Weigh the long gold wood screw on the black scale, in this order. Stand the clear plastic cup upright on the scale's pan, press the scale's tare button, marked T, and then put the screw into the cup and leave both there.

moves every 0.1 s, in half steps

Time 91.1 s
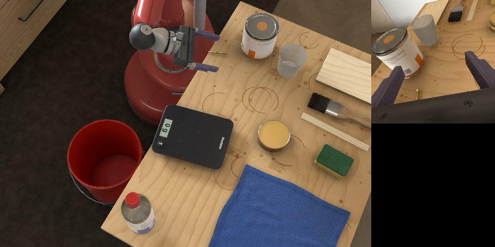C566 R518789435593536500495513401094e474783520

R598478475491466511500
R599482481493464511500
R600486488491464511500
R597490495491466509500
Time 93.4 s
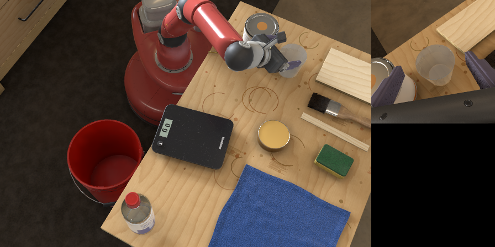C566 R570785435569556545554500416094e498793480

R518540516500488498500
R524550519500486498500
R522550519498488500500
R520548518498490500500
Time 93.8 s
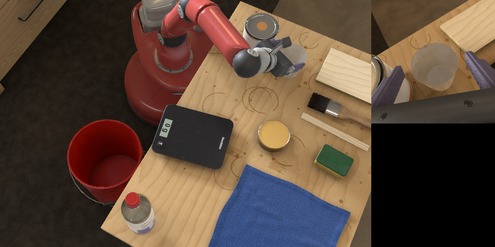C566 R574793438566555551561500421094e499793482

R518546518500492500500
R514542516500496500500
R512536514500496500500
R509530513
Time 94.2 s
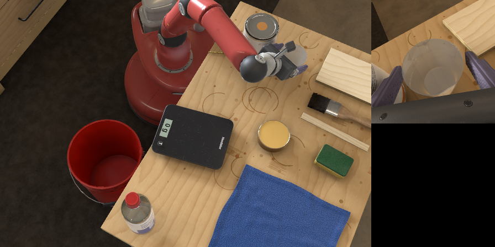C566 R578803442563556554565500424094e500792484

R507528509
R505522509
R503516506
R502508504
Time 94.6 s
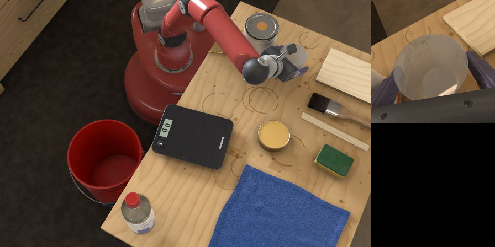C566 R580808443563556554565500424094e499791485

R500502502498498500500
R498502502
R498502502500500500500
hold
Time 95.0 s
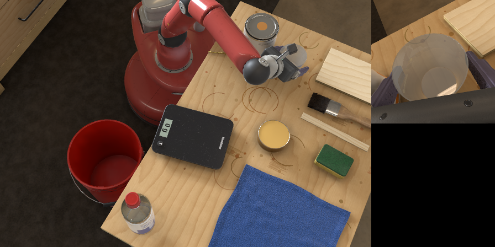C566 R580808443562556555566500425094e500791485

R498500502500500500497
R498500502500500500496
R498500502500500500497
hold
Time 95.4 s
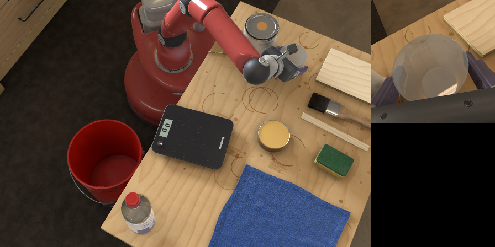C566 R580808443562556555566500425088e500791485

R498502502500500498497
hold
R496500502500500500497
hold
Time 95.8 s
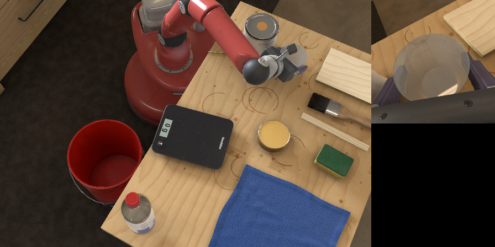C566 R580808443563556555566500425082e499791485

R498502502500500500497
hold
hold
hold
